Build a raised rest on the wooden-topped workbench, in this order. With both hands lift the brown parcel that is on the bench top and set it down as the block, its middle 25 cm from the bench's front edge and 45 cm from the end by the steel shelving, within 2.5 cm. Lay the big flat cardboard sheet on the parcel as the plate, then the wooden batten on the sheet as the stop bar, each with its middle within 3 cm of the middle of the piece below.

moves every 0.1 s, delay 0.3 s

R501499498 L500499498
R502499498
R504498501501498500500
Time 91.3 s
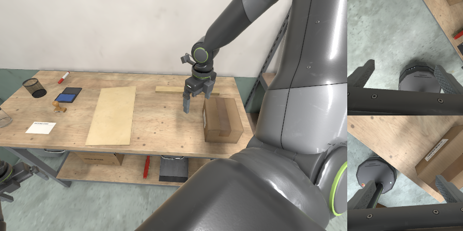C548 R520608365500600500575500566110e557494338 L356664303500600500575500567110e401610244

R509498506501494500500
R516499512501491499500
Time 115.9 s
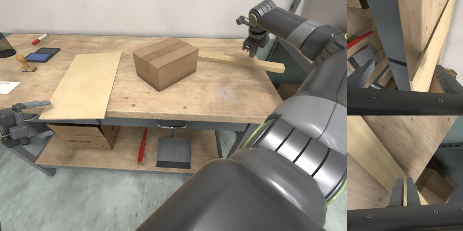C548 R588590429527589538566455560013e598545339 L386606347542543580520410538108e401608246

R465499507499479519535 L502492502515500492460
R467499505499479519500 L502494500510500495473
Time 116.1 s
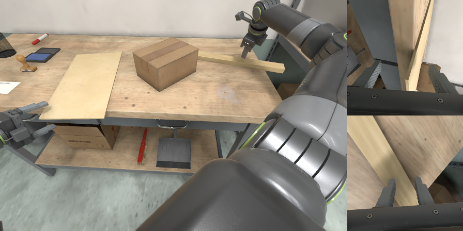C548 R583589431512591539563463568034e597546340 L387604348544529585513404525086e402611243

R470500504500481517500 L501497499505500497500
R475500503501484514500 L500499499502500499500
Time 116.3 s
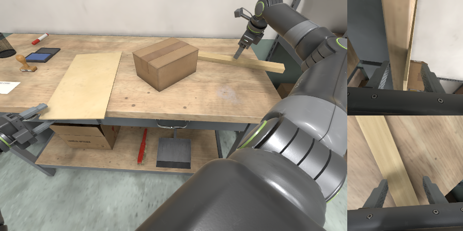C548 R573589434488592537554475580070e595549342 L388601349546507588503400507050e403613241

R482500501501488510500
R489499499500492507500 L501499498
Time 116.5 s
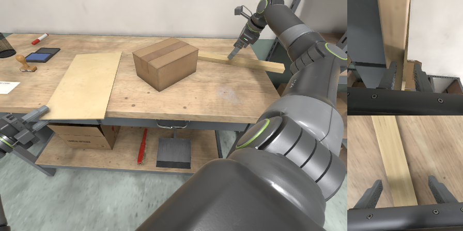C548 R566589435469589533544483588084e592554345 L388600349546501589500400501030e404614241

R495499498500496504500
hold
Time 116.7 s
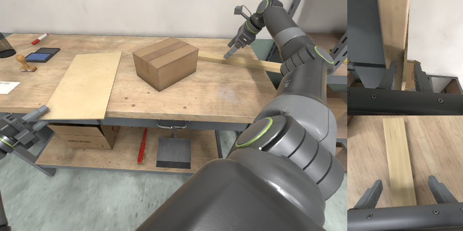C548 R560589436457585529535486593084e587557348 L388600349546500589500400500030e404614241

hold
hold
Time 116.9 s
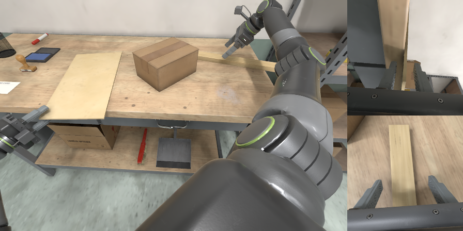C548 R559589437452583527531488594084e585558350 L388600349546500589500400500030e404614241

R504500496
R508500495
R514501494
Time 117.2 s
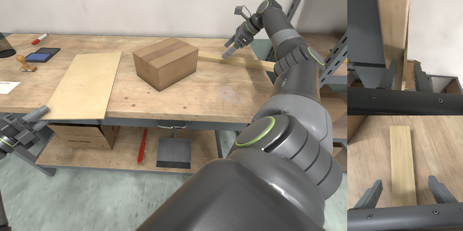C548 R558590437451583526530488594084e584558350 L388600349546500589500400500030e404614241

R518503492500499499500
R517505493
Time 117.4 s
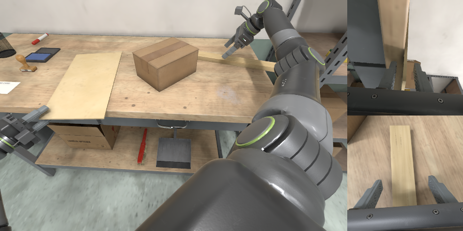C548 R558590437451583526531488594084e585558350 L388600349546500589500400500030e404614241

R512508494
R506511495
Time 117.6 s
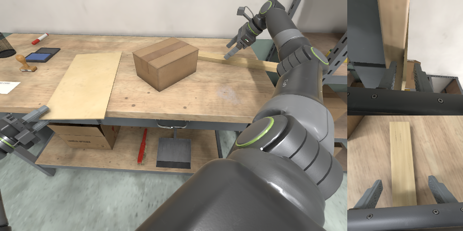C548 R562590436451583526531488594084e586558349 L388600349546500589500400500030e404614241

R502513496500500500460 L499499499500500500470
R500511497500500500460
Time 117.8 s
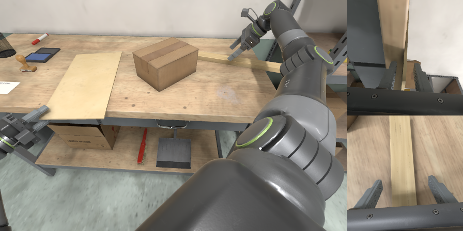C548 R566592435452584526530488595084e587557348 L388600349546500589500400500030e404614241

R500507498500500500460
R500502498
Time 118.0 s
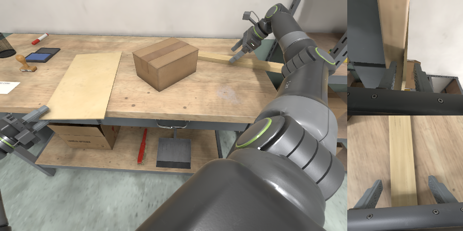C548 R567594434452584526530488595084e588558347 L388600349546500589500400500030e404614241

hold
R500499497501500500460
